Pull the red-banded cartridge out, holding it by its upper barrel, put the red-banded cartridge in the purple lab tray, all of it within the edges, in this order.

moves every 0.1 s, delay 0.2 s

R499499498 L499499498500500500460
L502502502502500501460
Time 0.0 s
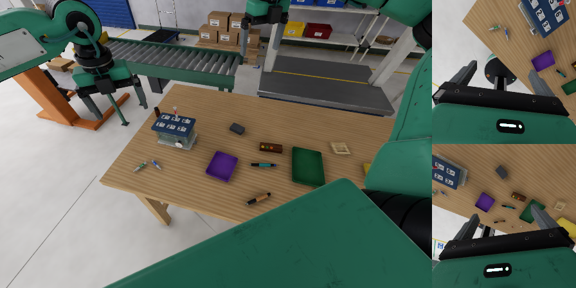C551 R535558397499600500592501539110e607520340 L435578346499600500592501539110e371537280

L507507507505500502460
L513515514510500504460
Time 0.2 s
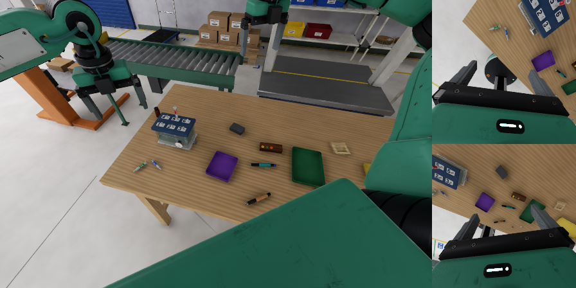C551 R535558397499600500592501539110e607520340 L435578346499600500592501539099e371537280

L518521521514500506468
L520525527517500507500
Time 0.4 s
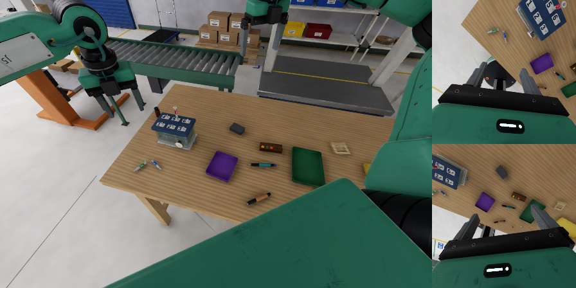C551 R535558397499600500592501539110e607520340 L437581349497600505592501539059e372537281

L522526529518500507500
L522527530518500507500
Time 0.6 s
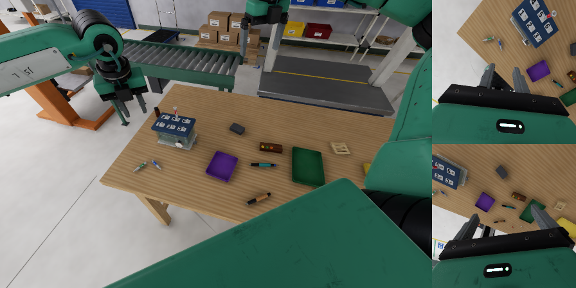C551 R535558397499600500592501539110e607520340 L442587356491598519592501539038e376539285

L521527530519500507500
L520527531519499507500
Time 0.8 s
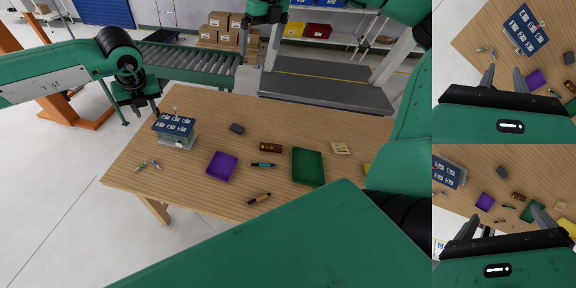C551 R535558397499600500592501539110e607520340 L445591361487595528592501540038e378540287

L519527531519499508500
L517527532519500508500
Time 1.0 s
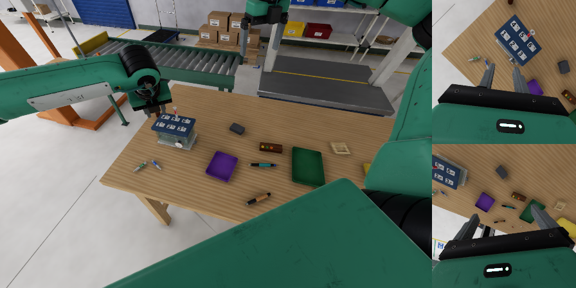C551 R535558397499600500592501539110e607520340 L450597367482590540592501540038e382542291

L515527533519500508500
L511526533519500507500
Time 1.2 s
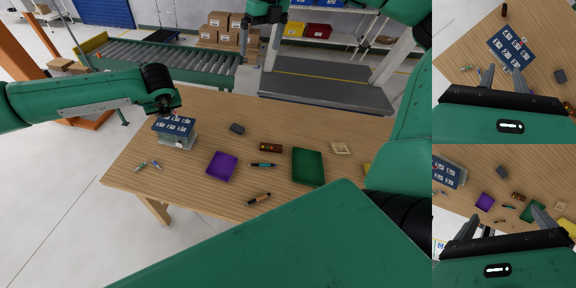C551 R535558397499600500592501539110e607520340 L455605376475580554592501540038e390546297

L507524532518500507500
L502520527515500506500
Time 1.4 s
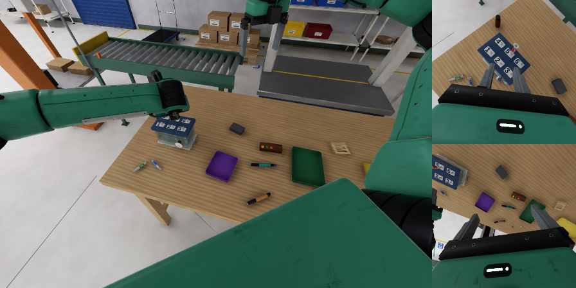C551 R535558397499600500592501539110e607520340 L457610383471571564591500541038e396550301

L498514519511500504500
L496507511506500502500
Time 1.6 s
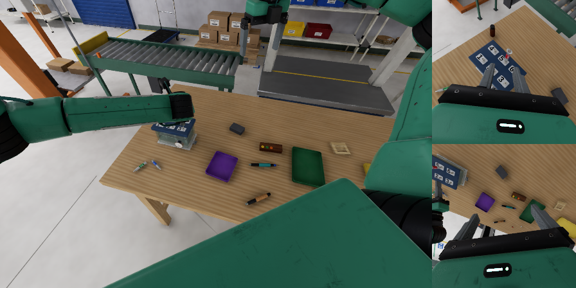C551 R535558397499600500592501539110e607520340 L458614388469564570591500541038e398552302

L497502503503500501500
hold
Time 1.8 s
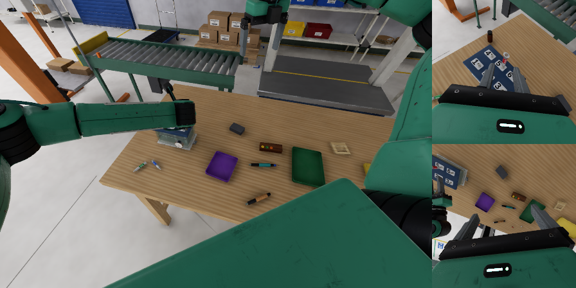C551 R535558397499600500592501539110e607520340 L458617392467558574591500541038e401555303

hold
hold
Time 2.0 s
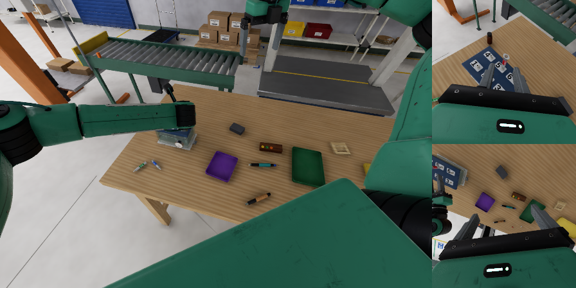C551 R535558397499600500592501539110e607520340 L458617393467557575591500541038e402556304

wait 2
L499498498
hold
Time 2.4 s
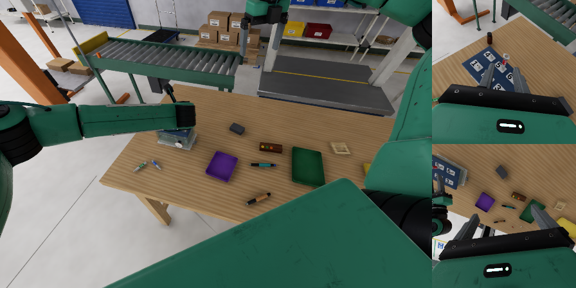C551 R535558397499600500592501539110e607520340 L457617393467557575591500541038e401556304

L499498498
hold
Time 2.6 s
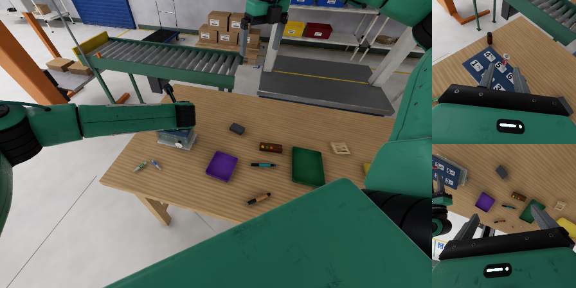C551 R535558397499600500592501539110e607520340 L457617393467557575591500541038e401556303

hold
L498504505
L496509512
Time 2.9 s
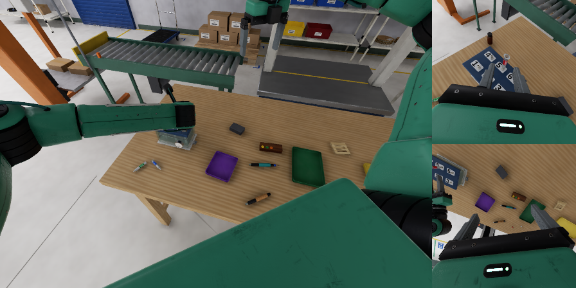C551 R535558397499600500592501539110e607520340 L457617393467557575591500541038e401556303

L495512516
L494511516
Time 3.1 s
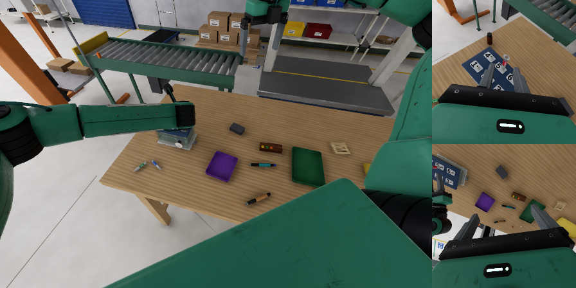C551 R535558397499600500592501539110e607520340 L457618394467557575591500541038e402557304

L494509513
L495507509
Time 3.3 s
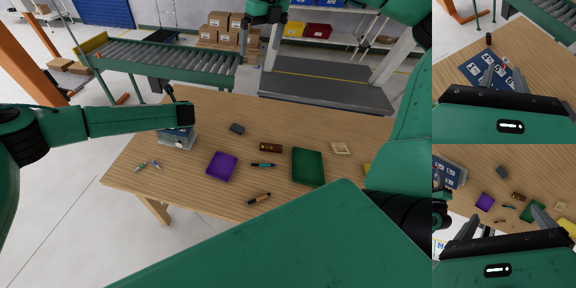C551 R535558397499600500592501539110e607520340 L456621398467557575591500541038e403558304

L497504504
hold
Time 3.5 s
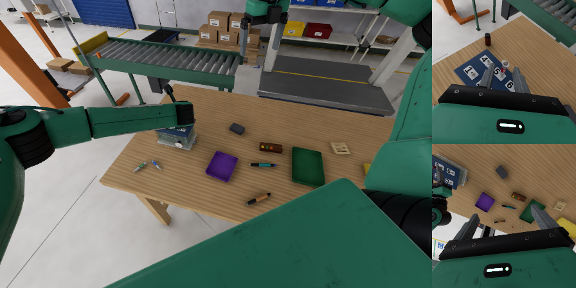C551 R535558397499600500592501539110e607520340 L455623401467557575591500541038e404560304

hold
L499498499500500500462
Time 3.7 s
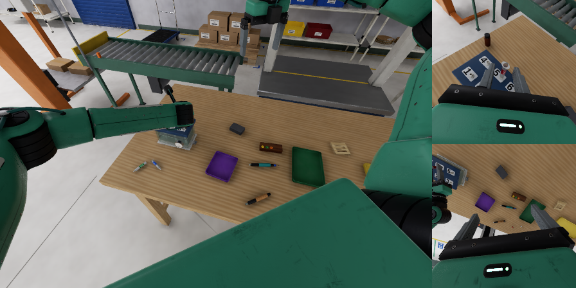C551 R535558397499600500592501539110e607520340 L454624402467557575591500541038e405561305

hold
hold
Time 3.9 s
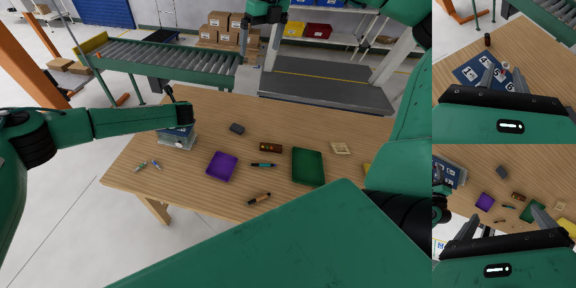C551 R535558397499600500592501539110e607520340 L454624402467557575591500541037e405561305

L500499498
hold
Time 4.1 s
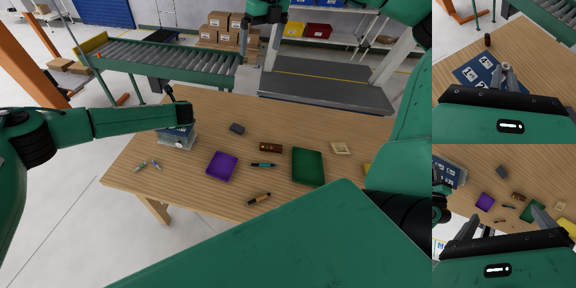C551 R535558397499600500592501539110e607520340 L454624402467557575591500541009e405561305

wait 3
L501499498
hold
hold
L501496498
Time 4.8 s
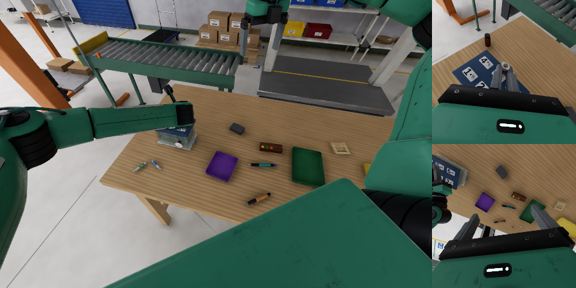C551 R535558397499600500592501539110e607520340 L454624402466557575591501541009e405561305

L501494498
L501490498
L501485498
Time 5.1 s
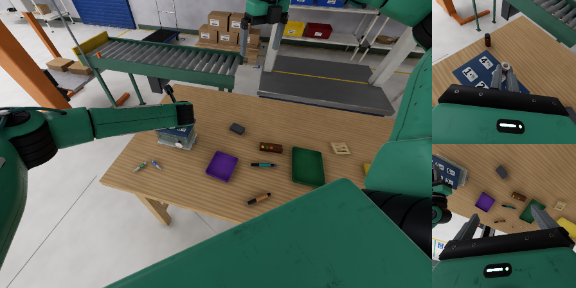C551 R535558397499600500592501539110e607520339 L454624402466557575591501541009e405561305

L501482498
L501485498
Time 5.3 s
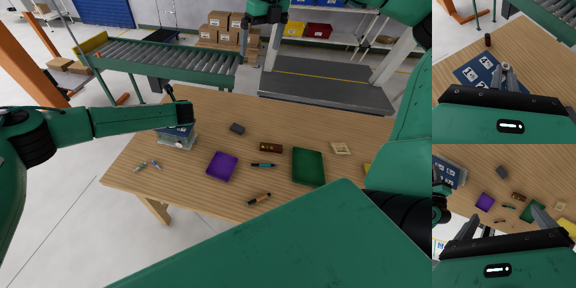C551 R535558396499600500592501539110e607520339 L454623402466558574591501541009e405560304

L499491499
hold
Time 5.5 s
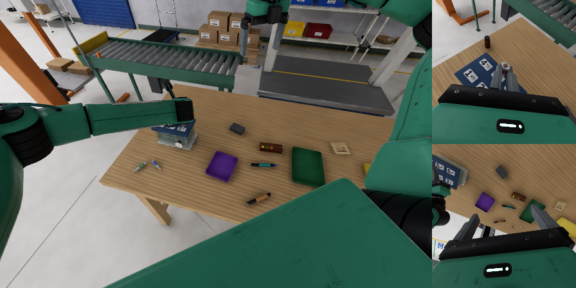C551 R535558396499600500592501539110e607520340 L455620402467557575591500541009e404558305

R499499499
hold
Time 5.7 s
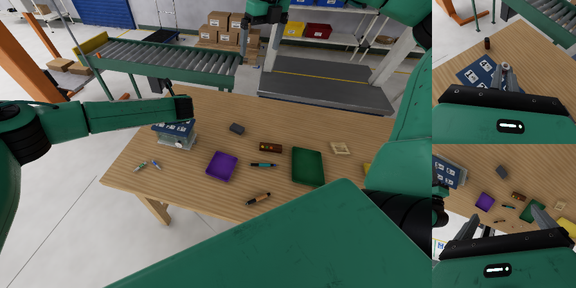C551 R535558397499600500592501539110e607520340 L455618402467557575591500541009e404557305

L500498498
hold
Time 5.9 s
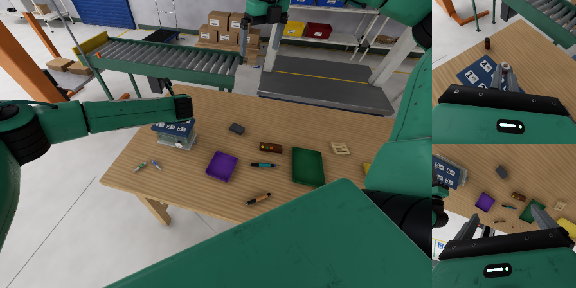C551 R535558397499600500592501539110e607520340 L454618402467557575591500541009e404557305

L503498496499500499500
L507496492496499497500
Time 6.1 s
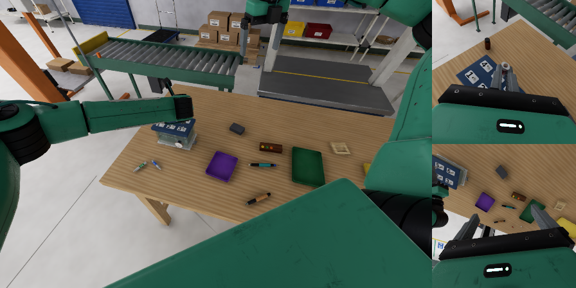C551 R535558397499600500592501539110e607520340 L455618402467557575591500541009e404557305

L513493485493497494500
L520492478490496491500
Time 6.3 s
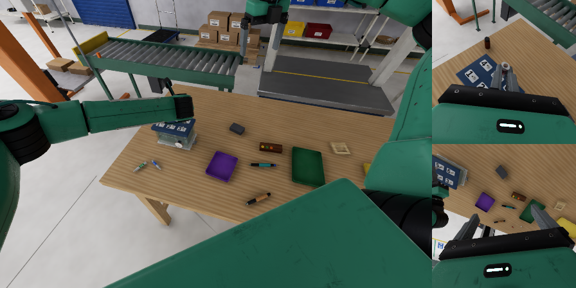C551 R535558397499600500592501539110e607520340 L455617401467559574591500541009e404557305

L526494474488495490500
L529496471486494489500
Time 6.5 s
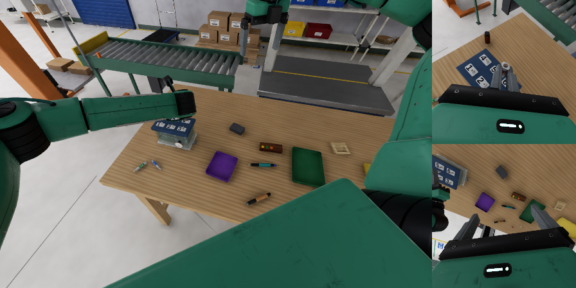C551 R535558397499600500592501539110e607520340 L459616398468564570590498543009e404556305

L530499471485494489500
L530501471485495489500
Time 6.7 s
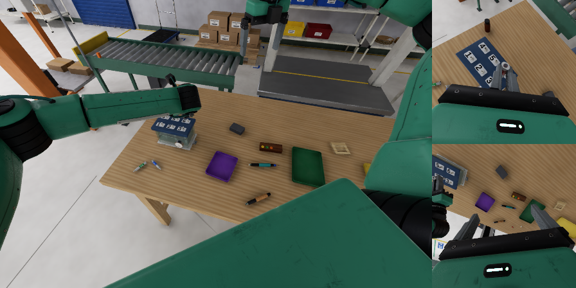C551 R535558397499600500592501539110e607520340 L465615392471573562588495547009e405555305

L529504470486495489500
L528507470486494488500
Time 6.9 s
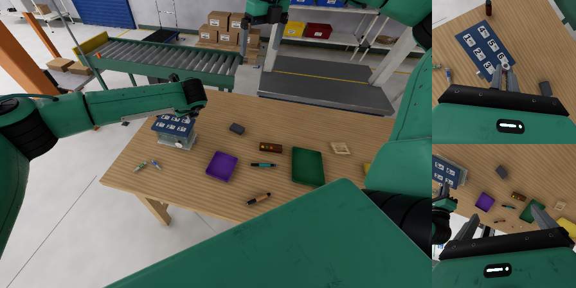C551 R535558397499600500592501539110e607520340 L473615385476583550585493552009e409556306

L528510471486494488500e511518503
L528512472486494489500e511521502
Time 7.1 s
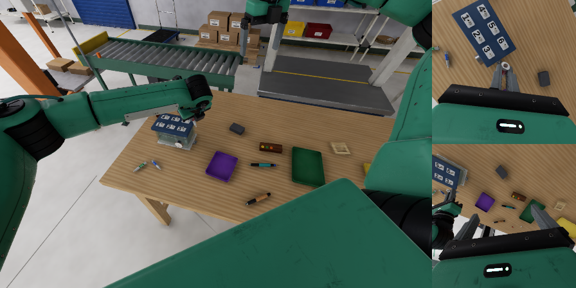C551 R535558397499600500592501539110e607520340 L479617379482590541582491556009e410558307

L527515473486495489500
L527518474485495489500
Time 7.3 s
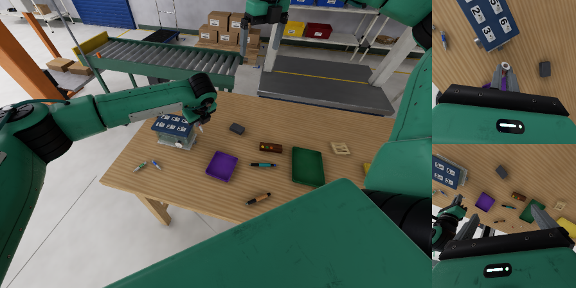C551 R535558397499600500592501539110e607520340 L484619375487593533580490560009e411560307

L525521475485495488500
L523523476486494488500
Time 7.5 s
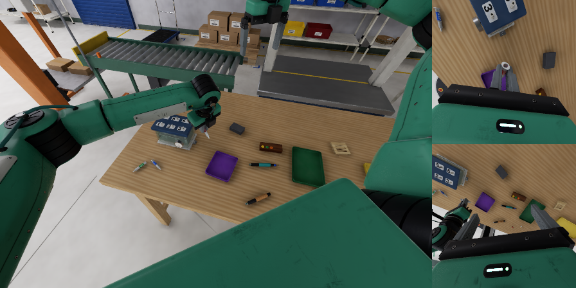C551 R535558397499600500592501539110e607520340 L489622369493597523576490564009e413564308

L521527478486494488500
L519530481486494489500
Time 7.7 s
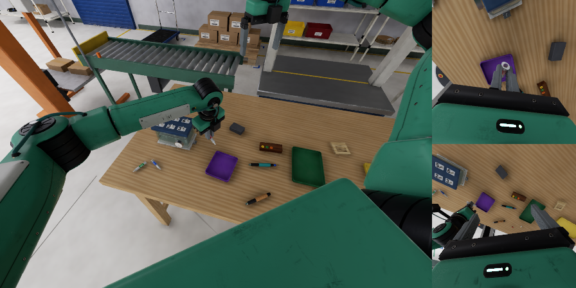C551 R535558397499600500592501539110e607520340 L495627365501599512573491568009e415569308

L516532483486495489500
L513535486486495488500
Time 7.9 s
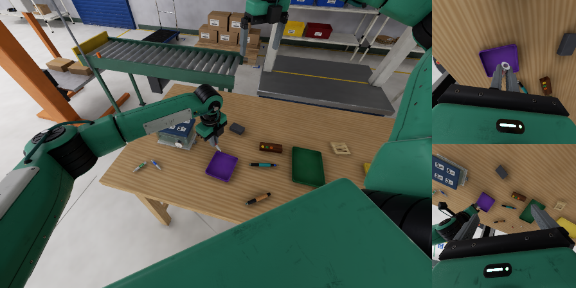C551 R535558397499600500592501539110e607520340 L500635360511599499568493573009e418578306

L510535489487494488500
L506534492487494489500
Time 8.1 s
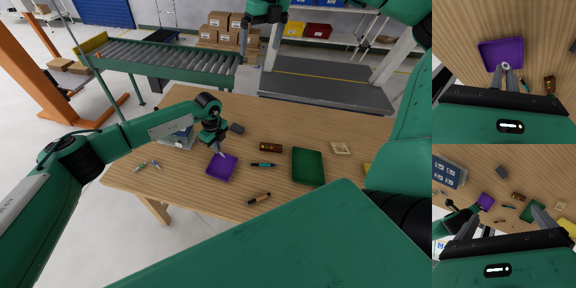C551 R535558397499600500592501539110e607520340 L503640357517598492566495575009e418582306

L504529495490496491500
L502522497493497494500
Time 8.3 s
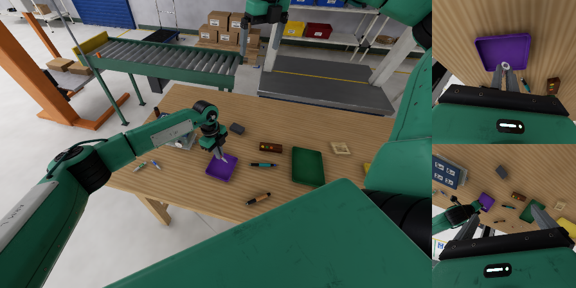C551 R535558397499600500592501539110e607520340 L505648355526595483562497578009e420589304

L501512498496498497500
L500504498
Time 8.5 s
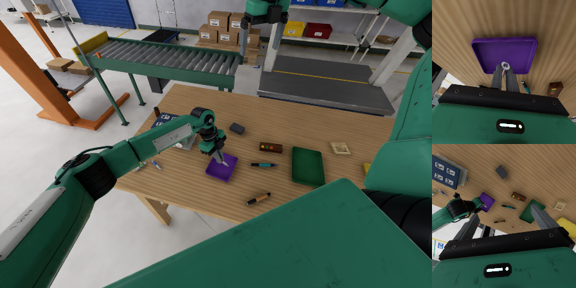C551 R535558397499600500592501539110e607520340 L505654355532592477560499580009e421594302

hold
L499499499500500500500
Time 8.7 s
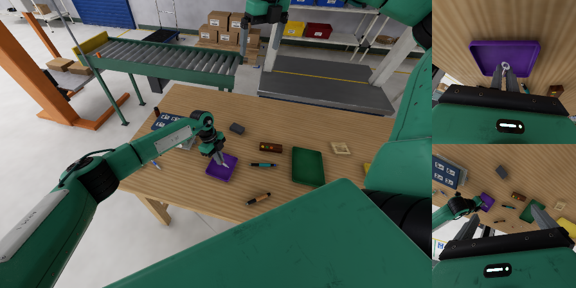C551 R535558397499600500592501539110e607520340 L506657355534591475559500581009e422596301

hold
hold
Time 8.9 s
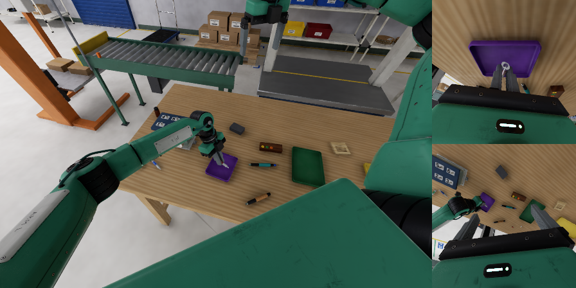C551 R535558397499600500592501539110e607520340 L506657355534591475559500581009e422597301

L499500498
L499502498
L499503499
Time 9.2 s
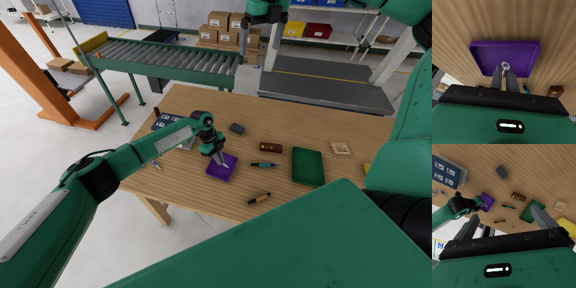C551 R535558397499600500592501539110e607520340 L506657355534591475559500581009e423597301

L500503499
L500504499
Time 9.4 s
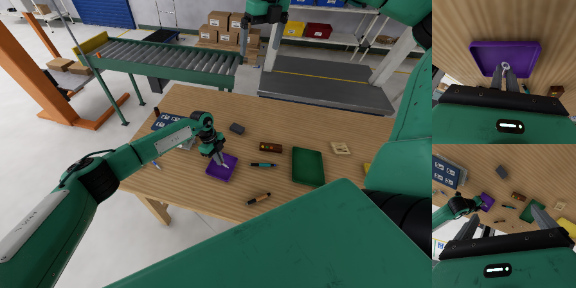C551 R535558397499600500592501539110e607520340 L505658355534591475559500581009e423597301

L500504499
L499504499
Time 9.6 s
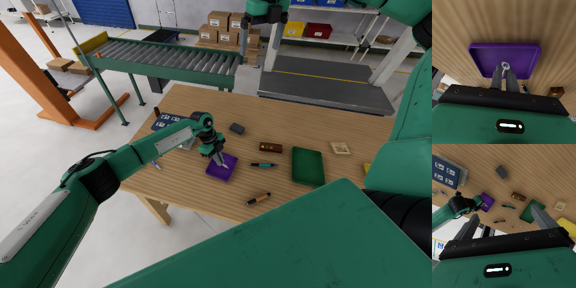C551 R535558397499600500592501539110e607520340 L505658355534591475559500581009e423597301

L499504498
L499504498
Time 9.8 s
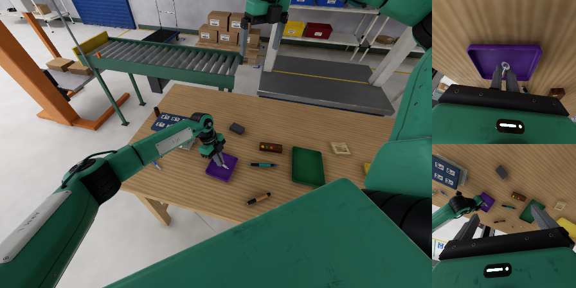C551 R535558397499600500592501539110e607520340 L505659355534591475559500581009e423598301

L500504499
hold
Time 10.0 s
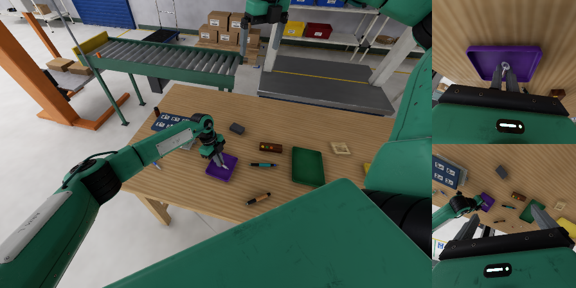C551 R535558397499600500592501539110e607520340 L505661355534591475559500581009e423598300

hold
L499500498
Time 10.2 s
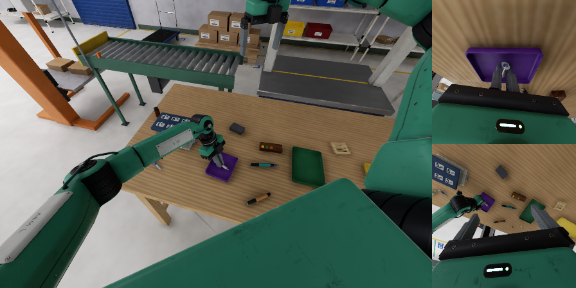C551 R535558397499600500592501539110e607520340 L505661355534591475559500581009e424599300

hold
hold
L499500499500500500521
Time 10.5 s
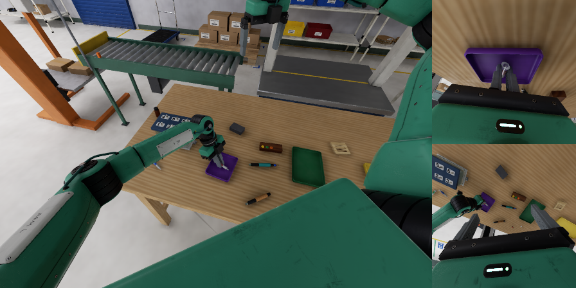C551 R535558397499600500592501539110e607520340 L506662355534591475559500581009e424599300

hold
hold
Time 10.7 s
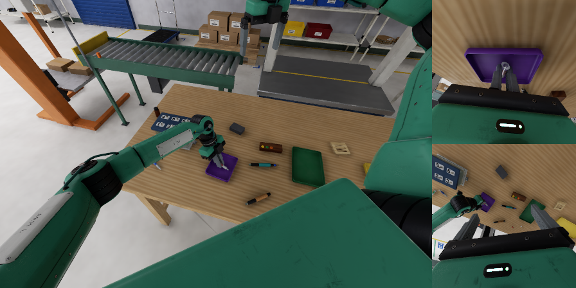C551 R535558397499600500592501539110e607520340 L506662355535590475559500581009e424599300

hold
L500494498
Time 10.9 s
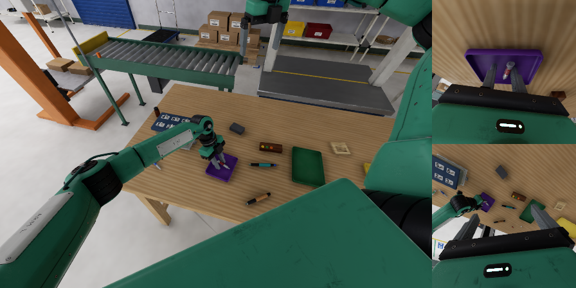C551 R535558397499600500592501539110e607520340 L505662355535590475559500581030e424599300

L500487498
L499478499
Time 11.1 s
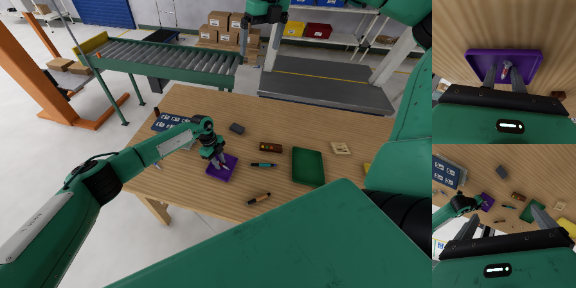C551 R535558397499600500592501539110e607520340 L505662355534590475559500581030e424599300

L498469500
L498464500
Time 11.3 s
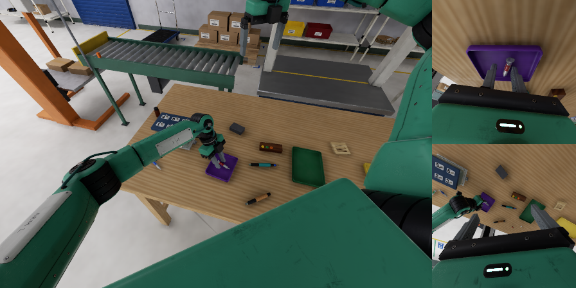C551 R535558397499600500592501539110e607520340 L505659355534591475559500581030e423598300

L498463499
L498468500
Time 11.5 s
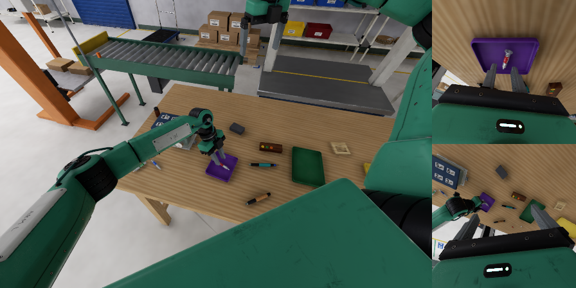C551 R535558397499600500592501539110e607520340 L505652355534591475559500581030e422595301

L498476500
L499486499
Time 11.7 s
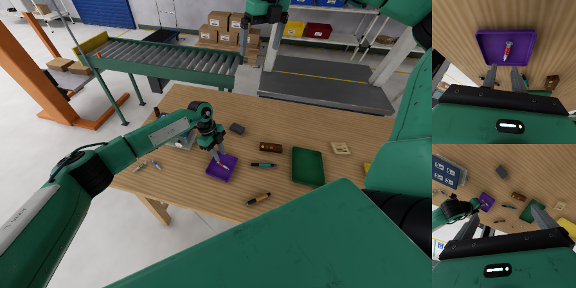C551 R535558397499600500592501539110e607520340 L505644355534591475559500581030e420592302

L499494499
L499498499
